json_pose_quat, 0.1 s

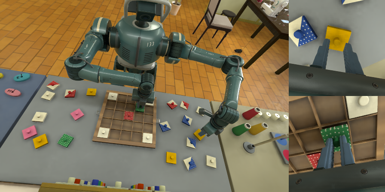R 371 62 49, 1 0 -100, 0 100 0, 13. L 477 415 45, 0 -1 -100, -68 74 -1, 28. Base. Camera 766 7 704, -58 9 -81, -7 98 16
{"right": {"position": [0.371, 0.062, 0.049], "rotation": [0.003, 0.000, 1.000, -0.002], "gripper": 0.013}, "left": {"position": [0.477, 0.415, 0.045], "rotation": [0.001, -0.362, 0.932, -0.004], "gripper": 0.028}, "base": [0.000, 0.000, 0.000]}

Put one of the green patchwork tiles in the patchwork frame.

{"right": {"position": [0.371, 0.062, 0.038], "gripper": 0.000}, "left": {"position": [0.477, 0.415, 0.030], "rotation": [0.001, -0.363, 0.932, -0.004]}}
